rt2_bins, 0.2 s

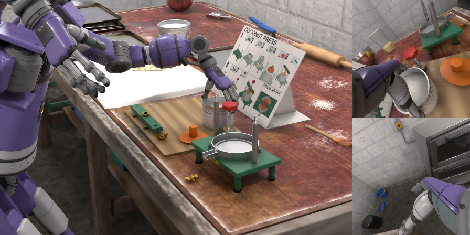R 302 -458 1324, 72 32 -61, 12 -93 -34, 96, tips 15 -12 123, 21 106 124, 4 106 125, -13 107 122. L 560 390 884, -4 3 -100, -78 63 5, 96, tips 16 13 122, 21 -108 122, 4 -105 126, -13 -103 121. Base. Camera 482 -1534 1678, -3 92 -40, 100 3 -3

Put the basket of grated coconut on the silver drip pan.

0 128 128 128 128 128 128 0 128 128 128 128 128 128 128 128 128 128 128 128 128 128 128 128 128 128 17 128 128 128 128 128 128 129 129 128 128 128 128 128 128 128
